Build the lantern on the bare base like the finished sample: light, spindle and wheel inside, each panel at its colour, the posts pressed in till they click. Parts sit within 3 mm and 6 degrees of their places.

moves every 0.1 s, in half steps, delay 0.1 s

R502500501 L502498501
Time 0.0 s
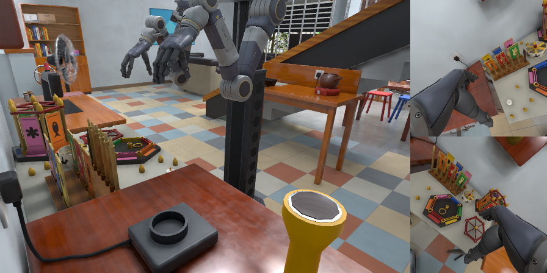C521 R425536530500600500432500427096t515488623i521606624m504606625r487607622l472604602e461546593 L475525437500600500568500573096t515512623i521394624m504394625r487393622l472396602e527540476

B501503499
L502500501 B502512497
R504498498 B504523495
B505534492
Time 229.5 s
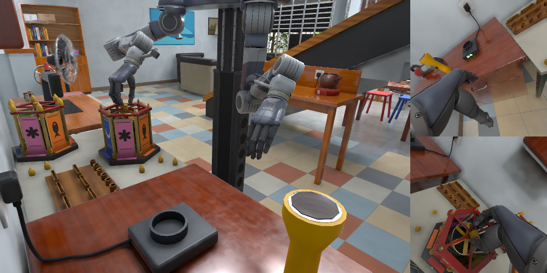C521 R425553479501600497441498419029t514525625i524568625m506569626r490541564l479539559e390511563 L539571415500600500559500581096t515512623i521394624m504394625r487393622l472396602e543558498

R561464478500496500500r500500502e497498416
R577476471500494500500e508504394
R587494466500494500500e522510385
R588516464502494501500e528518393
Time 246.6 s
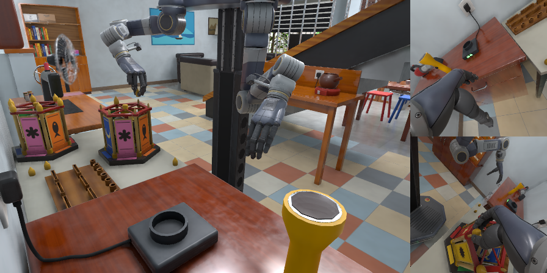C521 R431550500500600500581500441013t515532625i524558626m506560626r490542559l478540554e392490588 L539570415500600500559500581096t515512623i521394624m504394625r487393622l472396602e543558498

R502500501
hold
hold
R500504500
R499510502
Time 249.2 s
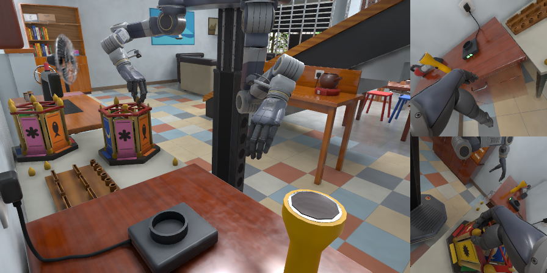C521 R430557500500600500581500441019t515528625i524561626m506563627r490542560l479540553e392494588 L539570415500600500559500581096t515512623i521394624m504394625r487393622l472396602e543558498

Rt500497499i500507500m500505499r500498503l500500503
Ri500504500m500502499r500498504l500500503
R502496501l500500503
R502488501r500500502e497488497
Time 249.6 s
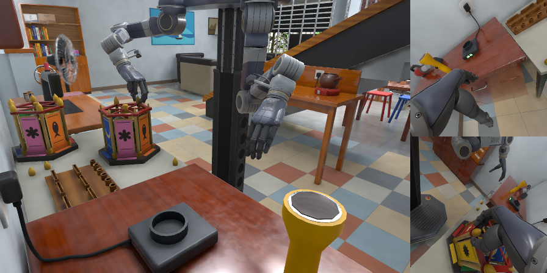C521 R430557500500600500581500441029t515525624i524568626m506569626r490540563l478540556e392494588 L539570415500600500559500581096t515512623i521394624m504394625r487393622l472396602e543558498

R502476501r500500502
R503464500l500500501
R505458497t500499500i500501500m500501500
R515458489500502500500
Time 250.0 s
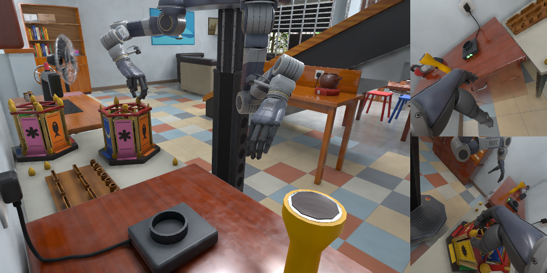C521 R430551500500600500581500441029t515525624i524568626m506568625r490540565l478540558e392490588 L539570415500600500559500581096t515512623i521394624m504394625r487393622l472396602e543559498

R525458477500506500500l501499501e486470470
R538464461500514500500m500501500e481466455
R547472451500522500500e478466442
R554490446500528500500e480462428
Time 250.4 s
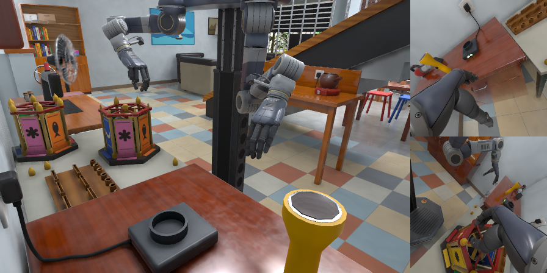C521 R436543493500600500576500435030t515524624i524569626m506570625r490540566l479539559e388483578 L539571415500600500559500581096t515512623i521394624m504394625r487393622l472396602e543558498

R558506441500532500500e483460409
R558526441500534500500e487472397
R555540444500536500500e493498397
R554550449497536500500e497532401
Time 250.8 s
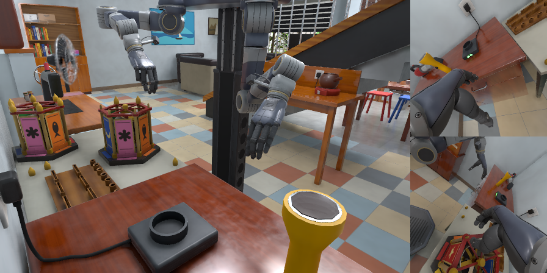C521 R449546480500600501558501419030t515524624i524569626m506570625r490540566l479539559e385478556 L539571415500600500559500581096t515512623i521394624m504394625r487393622l472396602e543559498

R549558452497536500500 Le500496500
R545564457497536500500
R542568460498536499500
R538570461500536500500
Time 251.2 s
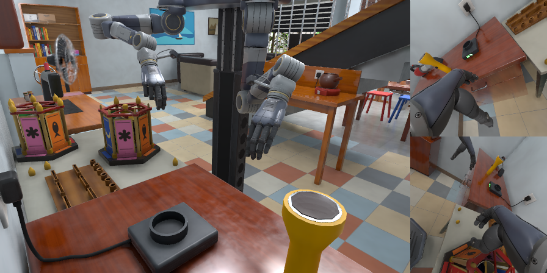C521 R459559470500600500534500406030t515524624i524569626m506570625r490540566l479539559e388497538 L539571415500600500559500581096t515512623i521394624m504394625r487393622l472396602e543558498

R537574463499536502500
R534576466499534502500e552590455
R531576469499534502500e555578460
R528570474499530502500e554570470
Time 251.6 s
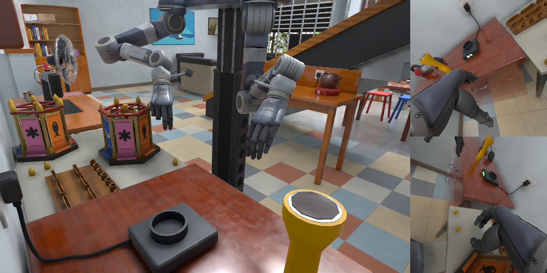C521 R467575461500600500508500400031t515524624i524569626m506570625r490540566l479539559e399517528 L539570415500600500559500581096t515512623i521394624m504394625r487393622l472396602e543558498

R522566480500526500500e549560479
R517560486500518500500e540544487
R513550490500510500500e529532493
R507536495e518518497
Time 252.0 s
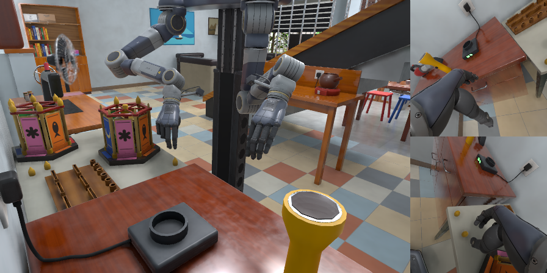C521 R472590456500600501491501400031t515524624i524569626m506570625r490540566l479539559e408528525 L539570415500600500559500581096t515512623i521394624m504394625r487393622l472396602e543558498

R504524498499502502500
R500512500
hold
hold
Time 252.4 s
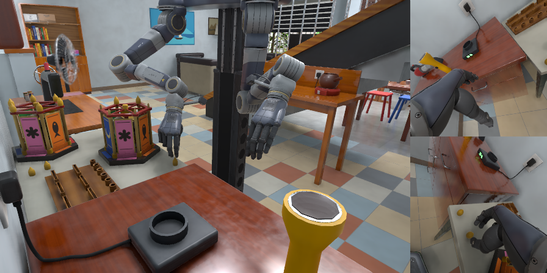C521 R472595455500600500489500401031t515524624i524569626m506570625r490540566l479539559e410529524 L539571415500600500559500581096t515512623i521394624m504394625r487393622l472396602e543558498

hold
hold
R500512503
R500526503t500503501i500494500m500495500
R500534503t500504501
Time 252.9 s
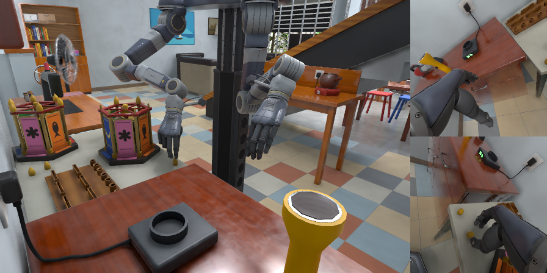C521 R472597456500600500489500401029t515524624i524568626m506569625r490540566l479539559e411531525 L539571415500600500559500581096t515512623i521394624m504394625r487393622l472396602e543558498

R499536502t500505500i500493500m500495500
R500528503498500499500t500506500i500493500m500494500
R500518503t500506500i500493500m500495500e503502500
Rt500505500i500493500m500494500
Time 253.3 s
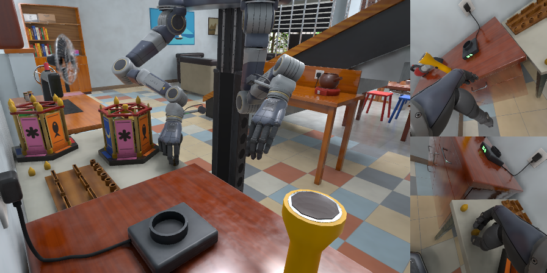C521 R472604456500600500489500401015t515531625i524559626m506562626r490540566l479539559e412533526 L539571415500600500559500581096t515512623i521394624m504394625r487393622l472396602e543558498

Rt500501499i499493499m500499499
Rt500506498i499497499m500498499
Rt500509497i499498498m500497498r500501498l500500498
Rt501508498i499500499m500497499r500500497
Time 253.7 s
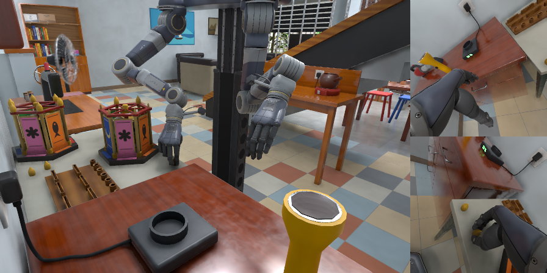C521 R472604456500600500489500401012t515532624i524556625m507561625r490540565l479539559e412532526 L539571415500600500559500581096t515512623i521394624m504394625r487393622l472396602e543558498

Rt500505499l500500497
Rr500500497
R500488503l500501498
R497474500
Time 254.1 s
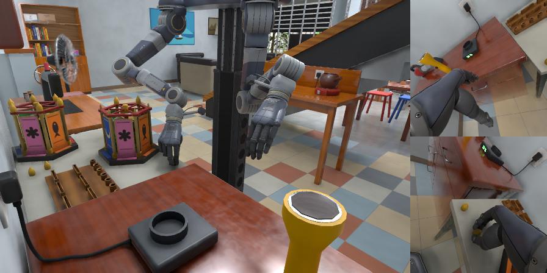C521 R472603456500600500489500401012t515532624i523557625m507562626r490540562l479539556e412532526 L539571415500600500559500581096t515512623i521394624m504394625r487393622l472396602e543558498

R488452495500504500500r500501499
R478434492500510500500
R467424490500520500500e481476494
R458418488500526500500e481474492
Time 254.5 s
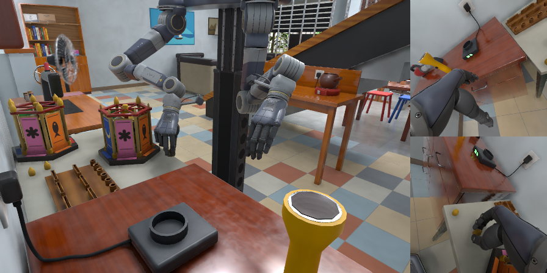C521 R467590454500600500481500402012t515532624i523557625m507562626r490541561l479540555e408528526 L539571415500600500559500581096t515512623i521394624m504394625r487393622l472396602e543558498

R451416487500530500500t500506499r499501499l500500499e484476494
R445418488500534500500m499496498e487478494
R440420491500534500500e487476494
R439422495502534501500i500498499m500495498r500500499e484476497
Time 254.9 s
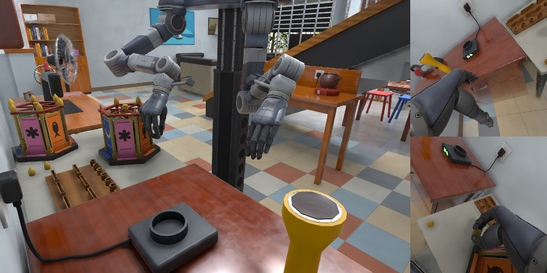C521 R455571451500600500457500410012t516532625i523557625m506562625r490542560l478540554e404523525 L539571415500600500559500581096t515512623i521394624m504394625r487393622l472396602e543558498

R433426501502534501500t499506498l501500499e484476500
R430430506500532500500e481476507
R425436515500532500500e478476513
R422442523500534500500
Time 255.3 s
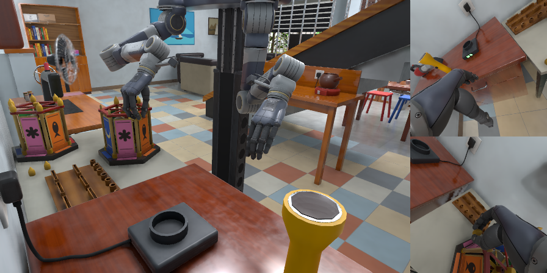C521 R439556452501600500436500423012t515532624i524556625m507562625r490541559l479540554e400518527 L539571415500600500559500581096t515512623i521394624m504394625r487393622l472396602e543558498

R419452531500534500500
R417464540502534501500e478488539
R417478548502532501500i500499500e478492547
R419488552500532500500e482500555
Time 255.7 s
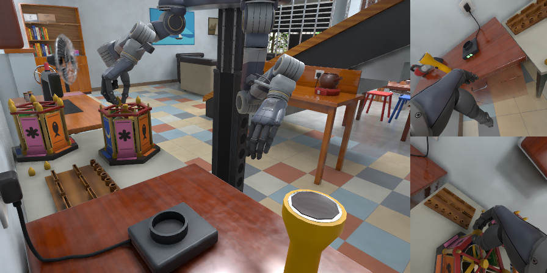C521 R421548460501600500418501443012t515532624i524556625m507562625r490541559l479540554e395515536 L539571415500600500559500581096t515512623i521394624m504394625r487393622l472396602e543558498

R428498551500528500500e488504558
R437504549502522501500e492506556
R450510544500514503500e494508553
R459512539499508502500e497508553
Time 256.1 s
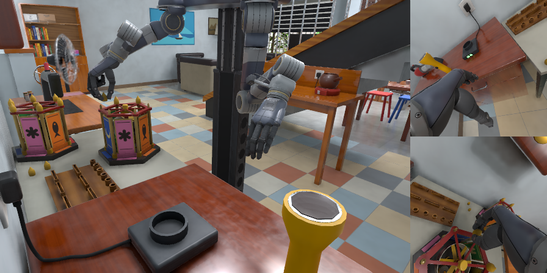C521 R406548471500600500409500458012t515532624i524556625m507562625r490541559l479540554e393517549 L539571415500600500559500581096t515512623i521394624m504394625r487393622l472396602e543558498

R472510526500504500500
R486508517
R495506509
hold
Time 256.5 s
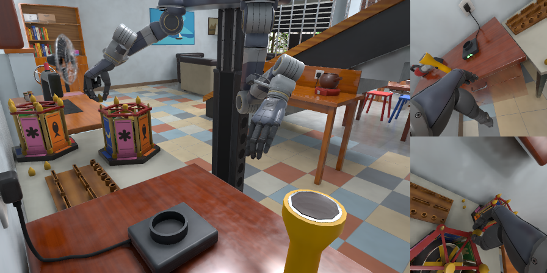C521 R402551475500600500409500459012t515532624i524556625m507562625r490541559l479540554e393518555 L539570415500600500559500581096t515512623i521394624m504394625r487393622l472396602e543558498

hold
hold
hold
R500502503503502503500
R500506503
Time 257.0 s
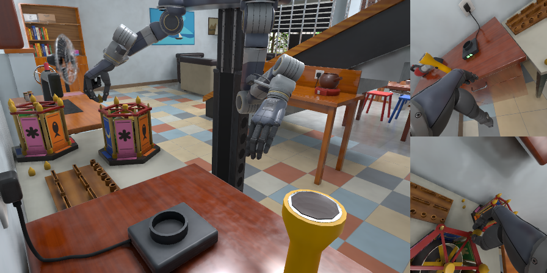C521 R402551475500600501408500460012t515532624i524556625m507562625r490541559l479540554e393518554 L539570415500600500559500581096t515512623i521394624m504394625r487393622l472396602e543558498

R500508500502500501500
R502510501
R502512501
R502514501
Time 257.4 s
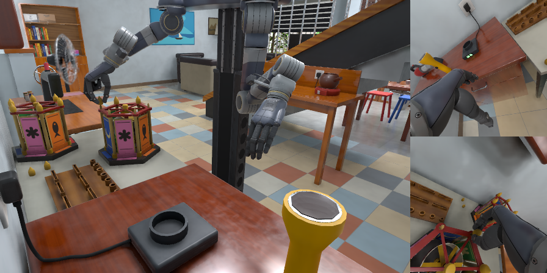C521 R402553475499600502409500460012t515532624i524556625m507562625r490541559l479540554e394519554 L539571415500600500559500581096t515512623i521394624m504394625r487393622l472396602e543558498

R502516501
R502516501
hold
hold
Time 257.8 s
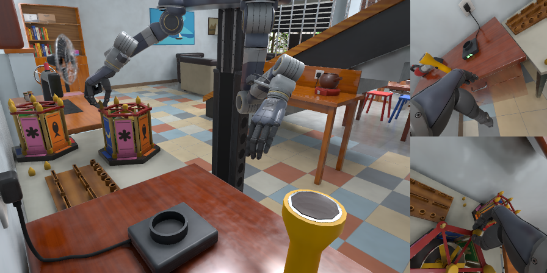C521 R402557475499600502408500460012t515532624i524556625m507562625r490541559l479540554e395520555 L539571415500600500559500581096t515512623i521394624m504394625r487393622l472396602e543558498

hold
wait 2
R502502501t500503499i500499500m500497499
Rt499500500i500499500m500499500
Rt500499500i500502500m500502500
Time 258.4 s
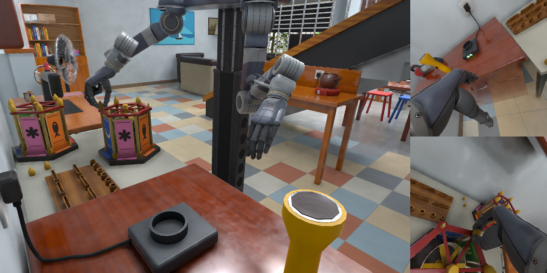C521 R402557475499600502408500460013t515531624i524556625m507562626r490541559l479540554e395521555 L539571415500600500559500581096t515512623i521394624m504394625r487393622l472396602e543558498

R500500503t500497500i500504500m500503500
Rt500496500i500505500m500504500
Rt500494500i500510500m500506500r500500502l500500501
Rt500496500m500504500r500500503
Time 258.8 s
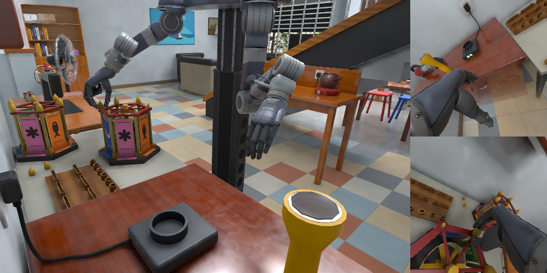C521 R402557475499600502408500460022t515527625i524562625m507566626r490541560l479540554e395521556 L539570415500600500559500581096t515512623i521394624m504394625r487393622l472396602e543558498

Rr500500503l500499502
R502496501r500500503l500500502
R502486501i500501500l500500502
R502472501r500500502l500500502e491482489
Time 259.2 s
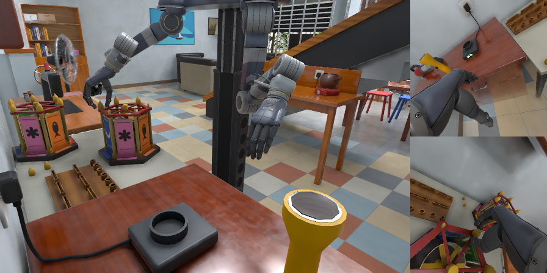C521 R402556475499600502408500460028t515525624i524568625m507569626r490541563l478540556e395520555 L539570415500600500559500581096t515512623i521394624m504394625r487393622l472396602e543558498

R500462500r500500502
R495460496t500499500i500502500m500501500l500500502
R480464483
R463472469r500499501l501500501
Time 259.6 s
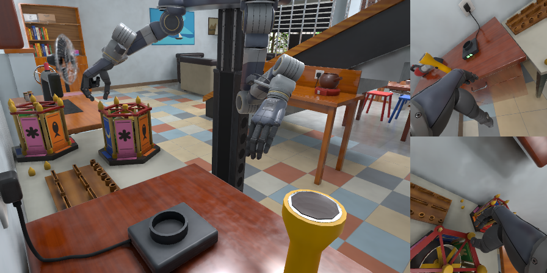C521 R400549474499600502408500460029t515525624i524569625m507569626r490541565l478540558e393517553 L539570415500600500559500581096t515512623i521394624m504394625r487393622l472396602e543558498

R447494458
R436518451l501499501e497488482
R432542450e501496483
R434560452e506508481
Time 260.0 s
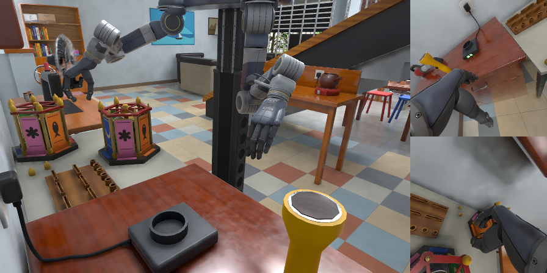C521 R386551462500600502408500460030t515524624i524570625m507570626r490540566l479539559e392513548 L539570415500600500559500581096t515512623i521394624m504394625r487393622l472396602e543558498

R440574457e511518481
R443582459497500500500e514520478
R446584462e516520475
R450588466e517522470
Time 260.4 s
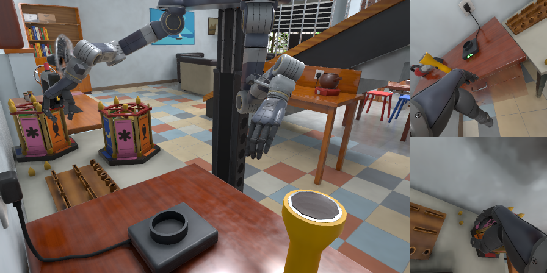C521 R373568453500600502408501460030t515524624i524570625m507570626r490540566l479539560e394517542 L539570415500600500559500581096t515512623i521394624m504394625r487393622l472396602e543558498

R453590468e520520464
R456590471497498500500e522518458
R463578476
R472564484
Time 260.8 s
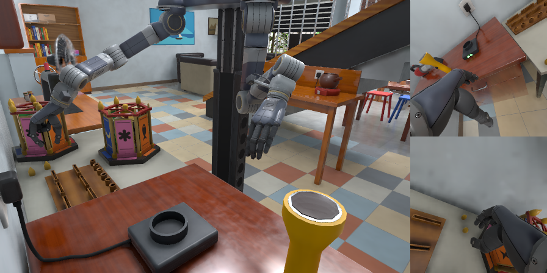C521 R363587446501600501409501459030t515524624i524570625m507570626r490540566l479539560e399521534 L539570415500600500559500581096t515512623i521394624m504394625r487393622l472396602e543558498

R482544490
R491528495
hold
R502502501
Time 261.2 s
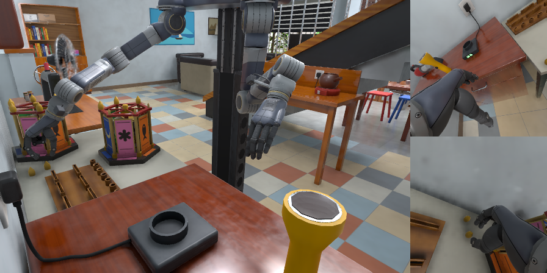C521 R360594444501600501409501459030t515524624i524570625m507570626r490540566l479539560e401522530 L539571415500600500559500581096t515512623i521394624m504394625r487393622l472396602e543558498

hold
R502500501
hold
hold
hold
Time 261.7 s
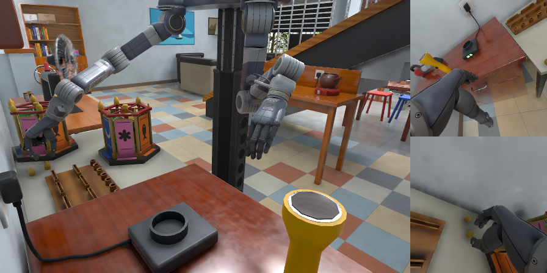C521 R360594444500600500409500459030t515524624i524570625m507570626r490540566l479539560e402522530 L539571415500600500559500581096t515512623i521394624m504394625r487393622l472396602e543558498

R502512501
R503526503t500505500i500496500m500495500
R503534503i500495500m500494500
R502534501t500505500m500494500
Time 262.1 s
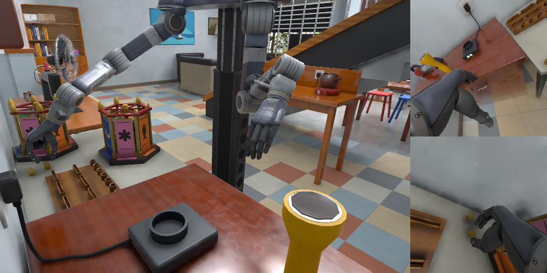C521 R360599444500600501409500459024t515527624i524567625m507566626r490540566l479539560e403524528 L539570415500600500559500581096t515512623i521394624m504394625r487393622l472396602e543558498

R503528503t500505500i500495500m500494500
R503518503t500504500i500495500m500494500
R502506501t500504500i500495500m500494500
Rt500499500i500495500m499499499
